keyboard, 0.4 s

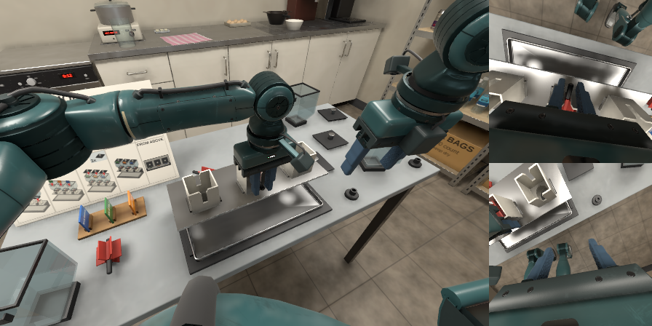R 216 242 266, -4 98 18, 98 0 19, 68. L 39 345 305, 0 100 1, -91 1 -42, 22. Base. Camera 484, 0 67 74, 100 0 0

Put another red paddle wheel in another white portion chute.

R> a33 f11 s16 k1 q1 j1 x38 L> a15 r35 s14 q4
